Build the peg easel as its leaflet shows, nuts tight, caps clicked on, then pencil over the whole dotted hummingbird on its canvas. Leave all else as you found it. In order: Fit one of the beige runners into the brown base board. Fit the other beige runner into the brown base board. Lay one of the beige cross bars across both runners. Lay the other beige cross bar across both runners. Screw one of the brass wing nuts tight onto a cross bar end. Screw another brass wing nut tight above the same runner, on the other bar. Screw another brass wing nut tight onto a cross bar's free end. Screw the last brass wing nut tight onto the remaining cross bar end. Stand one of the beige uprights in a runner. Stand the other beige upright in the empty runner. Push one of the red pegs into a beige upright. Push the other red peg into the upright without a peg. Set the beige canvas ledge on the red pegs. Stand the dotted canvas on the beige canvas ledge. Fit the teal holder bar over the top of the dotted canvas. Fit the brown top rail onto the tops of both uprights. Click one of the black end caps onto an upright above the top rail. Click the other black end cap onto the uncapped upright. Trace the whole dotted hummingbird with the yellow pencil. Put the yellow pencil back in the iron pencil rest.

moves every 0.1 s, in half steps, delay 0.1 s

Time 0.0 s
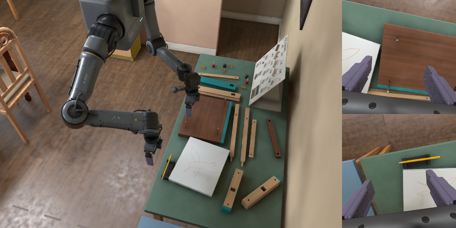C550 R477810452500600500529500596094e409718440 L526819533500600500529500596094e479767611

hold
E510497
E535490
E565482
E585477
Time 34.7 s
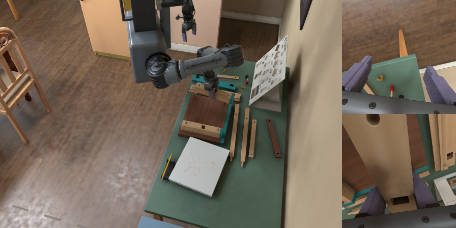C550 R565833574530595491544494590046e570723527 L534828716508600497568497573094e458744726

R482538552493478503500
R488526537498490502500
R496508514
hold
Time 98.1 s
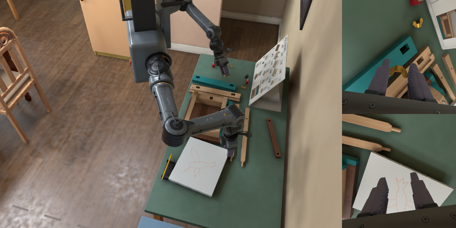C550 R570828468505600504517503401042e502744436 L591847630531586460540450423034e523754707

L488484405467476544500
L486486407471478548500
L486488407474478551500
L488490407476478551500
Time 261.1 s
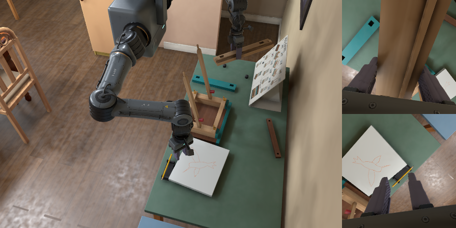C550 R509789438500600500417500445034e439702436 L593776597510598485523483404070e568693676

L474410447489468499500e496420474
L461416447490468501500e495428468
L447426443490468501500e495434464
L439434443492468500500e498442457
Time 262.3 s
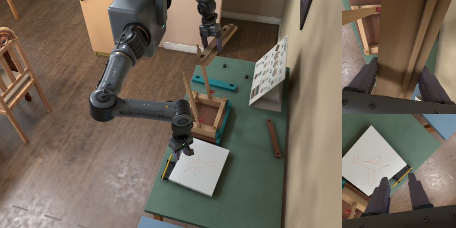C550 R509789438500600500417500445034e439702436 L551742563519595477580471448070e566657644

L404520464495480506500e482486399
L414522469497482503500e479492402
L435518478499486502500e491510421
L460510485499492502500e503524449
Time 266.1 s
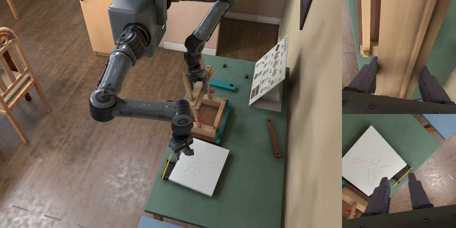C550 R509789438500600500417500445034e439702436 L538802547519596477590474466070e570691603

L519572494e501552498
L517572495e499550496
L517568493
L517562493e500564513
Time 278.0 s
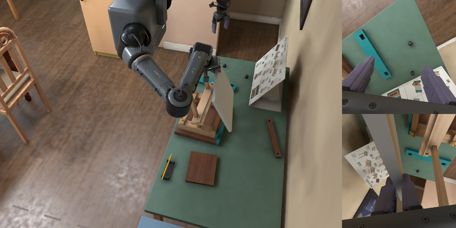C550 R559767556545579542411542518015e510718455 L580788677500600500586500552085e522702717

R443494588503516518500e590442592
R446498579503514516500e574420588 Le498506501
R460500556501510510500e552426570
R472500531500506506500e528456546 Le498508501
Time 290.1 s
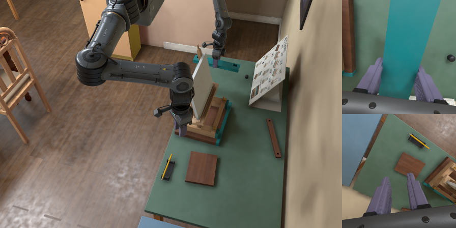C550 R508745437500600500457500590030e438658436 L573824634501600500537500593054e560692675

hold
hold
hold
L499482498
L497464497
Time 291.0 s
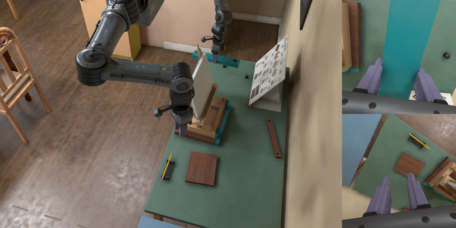C550 R508745437500600500457500590030e438658436 L571810633500600500537500593054e559685682

L478394482e496448528
L477396478500502500500
L475402474501512502500
L476410470501524502500
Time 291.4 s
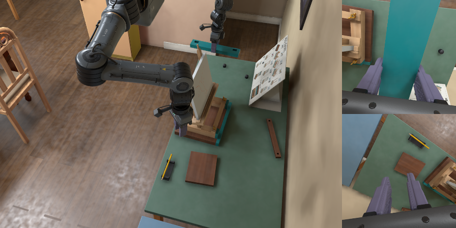C550 R508745437500600500457500590030e438658436 L567787629500600499537501593054e558673689

L476420468499538502500
L478430469497552503500e513464488
L481438470497558503500e514468485
L481446470497558503500e515472481
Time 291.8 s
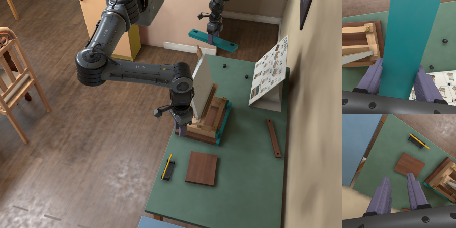C550 R508745437500600500457500590030e438658436 L561769622499600498562502579054e560665688

L481450470497558503500e515478479
L483452470497558503500e515478481
L483456470497558503500
L482458468496560501500
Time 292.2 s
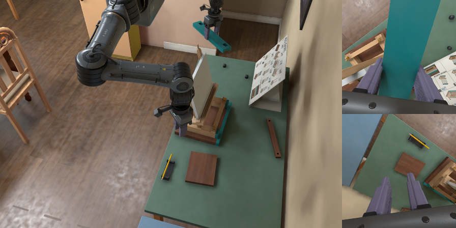C550 R508745437500600500457500590030e438658436 L557758616495600497590505544054e563660685

L481460466494558502500
L481462466494558500500
L481464466494558500500
L483466465496558499500e519474465
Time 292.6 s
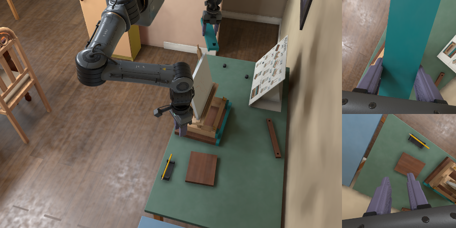C550 R508745437500600500457500590030e438658436 L553749608493600496600507500054e566656679

L483468463496558499500e520474461
L483472463494558500500e516476462
L483474463494558500500e514482464
L483476463493556498500e512484465
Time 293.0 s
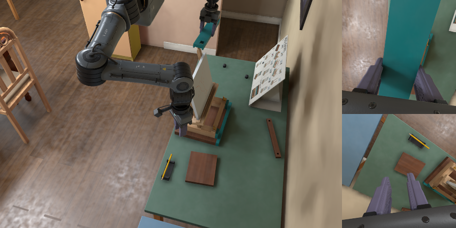C550 R508745437500600500457500590030e439658436 L549742600492600496590505456054e570651671

L483478463493558496500
L483478463493558496500e510470457
L485480463494558495500e510458451
L485484465494556495500e508466452
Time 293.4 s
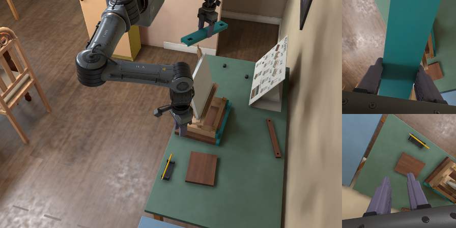C550 R508745437500600500457500590030e438658436 L545737592492600494561500421054e573646662

L483488465494556495500e508480456
L485488463494558493500
L485490465494558493500
L484492467493556492500
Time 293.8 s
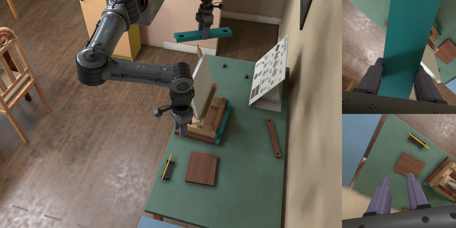C550 R508745437499600500457500590030e439658436 L542735584494600493521495402054e575641651

L484494467495556491500
L484496467497558490500
L486498469497558490500e497486447
L487500470497558490500e496484451
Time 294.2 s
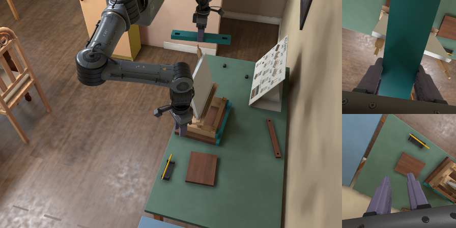C550 R508745437499600500457500590030e439658436 L538733577497600492477492403054e576639641

L487502470498556488500
L485504471498556488500
L486506475498558488500
L489508476500556487500
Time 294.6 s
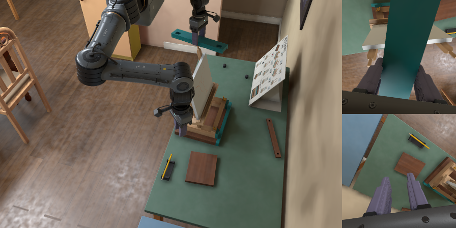C550 R508745437500600500457500590030e439658436 L535734570502600491437495422054e575637630

L487510479502556485500
L488510481504556484500
L489512484504556486500e482490447
L490514486506556486500e483492449
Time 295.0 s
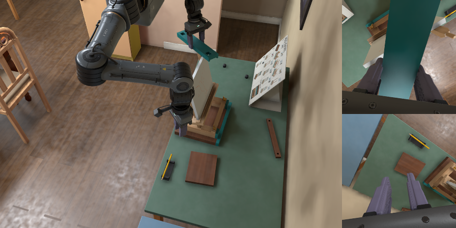C550 R508745437499600500457500590030e439658436 L532736566509599490410504457054e573636619

L490514488507556483500e482494447
L489516491507556483500
L490518495510554484500
L489520499510552484500
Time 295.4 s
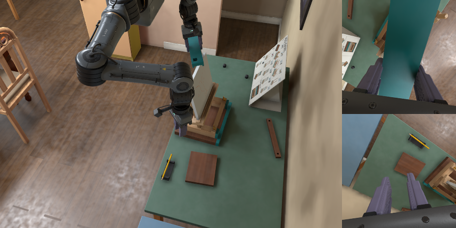C550 R508745437499600500457500590030e438658436 L530740563517598490401517499054e569635607

L487530506509544487500
L484534511506532492500
L490522507503516495500
hold
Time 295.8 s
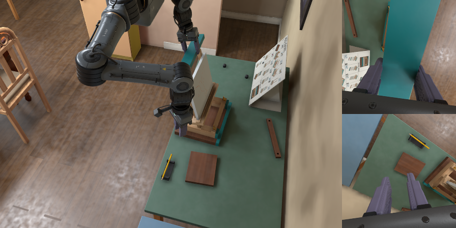C550 R508745437499600500457500590030e439658436 L527746564523597490409525533054e566638598

hold
hold
L499504498
L501510498502500499500
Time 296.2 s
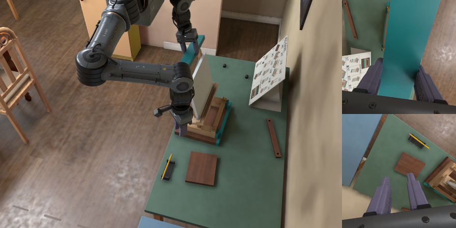C550 R508745437500600500457500590030e438658436 L527747564524597490410526534054e565639596

L504516499
L504522499502498499500
L505528496
L507530496
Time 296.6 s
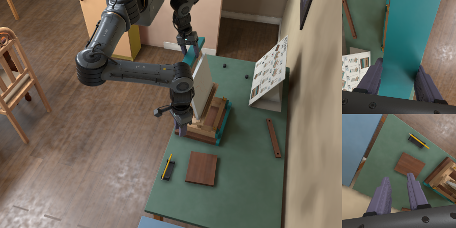C550 R508745437500600500457500590030e438658436 L528752564524597491410526534054e565642595

L510530497
L508530498
L507530496
L505528496
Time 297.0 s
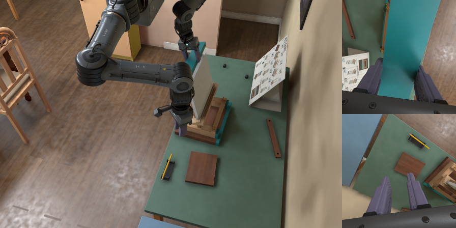C550 R508745437500600500457500590030e438658436 L529759563524597491410526534054e565647594

L506520498
L504512499
hold
hold
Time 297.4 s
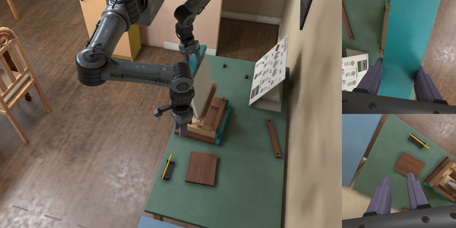C550 R508745437500600500457500590030e438658436 L530763562524597491410526534054e566651594

hold
L500502500
L502506499
L504512499
L506516498e506522507
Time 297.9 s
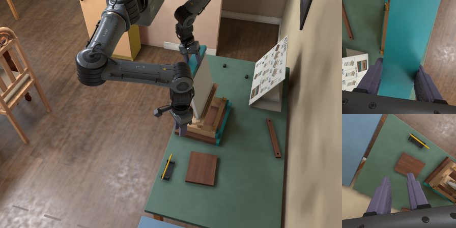C550 R508745437500600500457500590030e438658436 L531764562524597491410526534054e566651594

L506520498e510534514
L506520498e508534514
L504520499
L504518499
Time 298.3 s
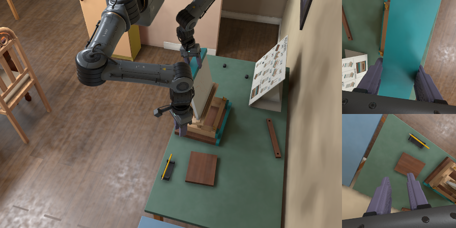C550 R508745437500600500457500590030e438658436 L532768562524597491410526534054e567658597

L503512497
L502508499
L502504499
hold
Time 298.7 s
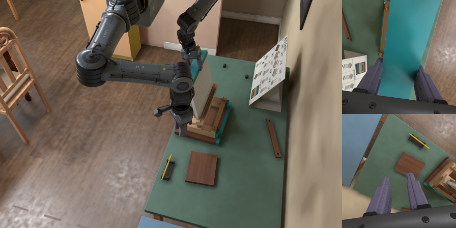C550 R508745437500600500457500590030e438659436 L532771561524597491410526534054e567660597

hold
L500500500
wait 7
L500500500500500500515
hold
hold
hold
hold
hold
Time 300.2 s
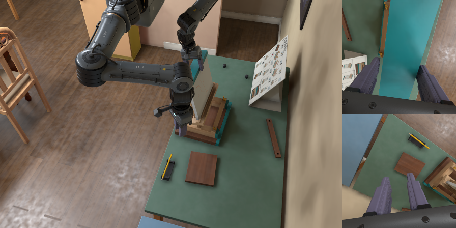C550 R508745437500600500457500590030e438659436 L532771562524597491410526534069e567660597

L500498500
L496486501
L495470504
L491448505
L490428503
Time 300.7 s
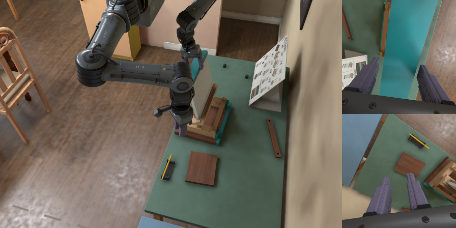C550 R508745437500600500457500590030e438659436 L532769562524597491410526534069e567658597

L494416502e497428505
L498416501e488406502
L500438500e486424502
L500462500
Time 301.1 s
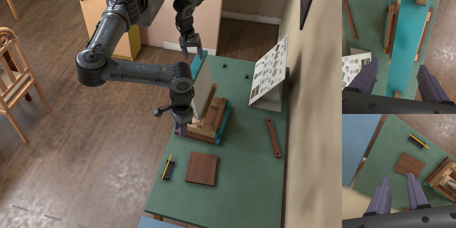C550 R508745437500600500457500590030e438659436 L530751562524597491410526534069e566642598

L500482500500500500500
hold
hold
hold
hold
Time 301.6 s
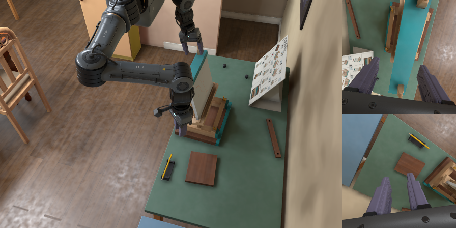C550 R508745437500600500457500590030e438659436 L530745562525596491410526534069e565637599

hold
L500502500
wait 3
B500501496
B500503485
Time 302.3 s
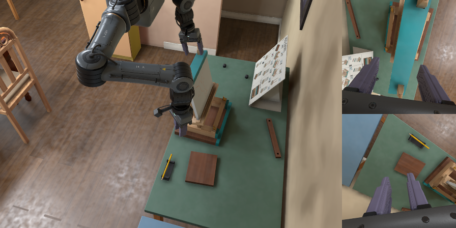C550 R508745437500600500457500590030e438659436 L530746562525597491410526534069e565637598

B499506471
R498500501 B499509458
B499511446
B499513437
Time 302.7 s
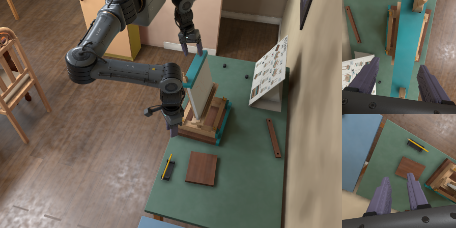C550 R497745437499600500465500593030e427659441 L529746559524597489413526541069e567637593

B499515431
B499515428
B499515428
B498514431
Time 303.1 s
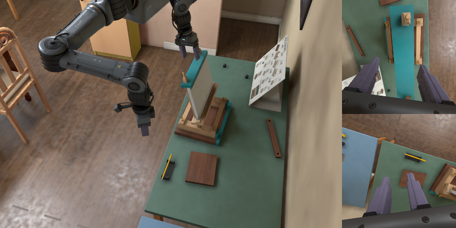C550 R468745440500600500484500599030e401659458 L525746553521597484423526558069e569637578

B498513438
B499512446
B500509457
B500506470
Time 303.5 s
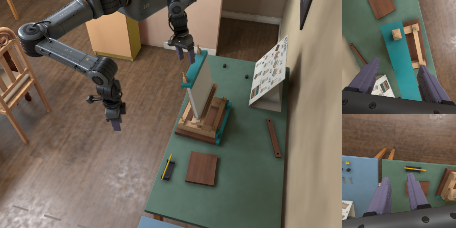C550 R442745447500600500504500600030e380659479 L520746548518597481436526572069e568637563

B499503484
B499502492
B498502488
B497504474
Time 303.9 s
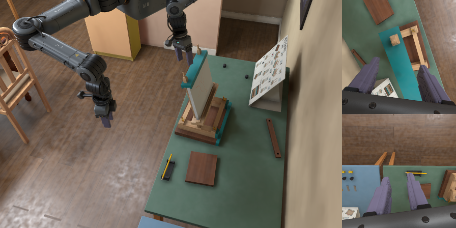C550 R434745451500600500510500599030e374659486 L518746546516597479440526576069e567637559

B495506459
B493509447
B492511438
B492512431
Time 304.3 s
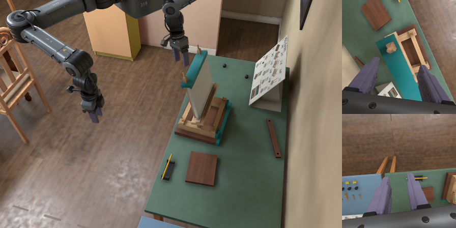C550 R418745459500600500521500598030e363659501 L513746544514597478449526582069e562637552

B491512427
B491512428
B491512431
B492511437
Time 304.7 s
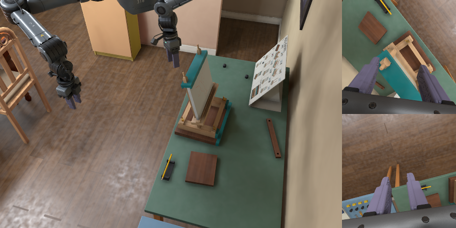C550 R392745481500600500542500591030e346659533 L502746543509597475468526591069e552637539

B494509444
B495507455
B496505468
B498503483
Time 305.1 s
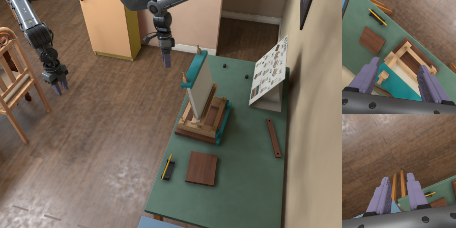C550 R374745501500600500557500582030e338659561 L494746544504597474484526595069e543637531

hold
hold
hold
hold
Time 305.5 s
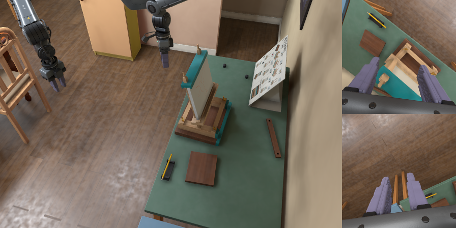C550 R372745505500600500559500580030e338659566 L493746544504596474487526596069e541637530

L483500474
L468502447
L479506432500492502500
L501508435501480504500
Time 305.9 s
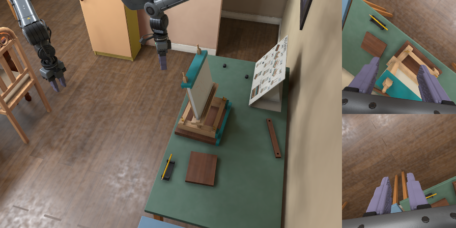C550 R372745505500600500559500580030e338659566 L489746538504596474487526596069e541637530

L516510450503464507500
L524510470504450509500
L530510482504444509500
L536510483504442509481
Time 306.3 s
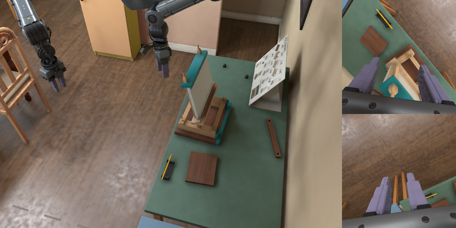C550 R372745505500600500559500580030e338659566 L491748527505597477462523590069e547641530

L540512486502442509500
L544512486503442507500
L548514487503444507500e545512507
L551514488501444506500e545512509
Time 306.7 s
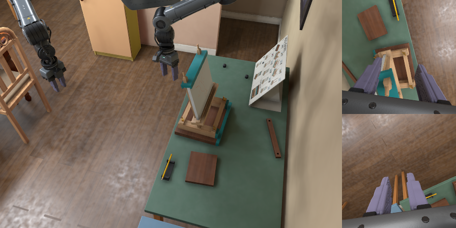C550 R372745505500600501559500580030e338659566 L500750524508598483426517565053e557645530

L555514491499444506500e549514512
L557516491499442506500
L562518494499442504500
L564518495499444504500
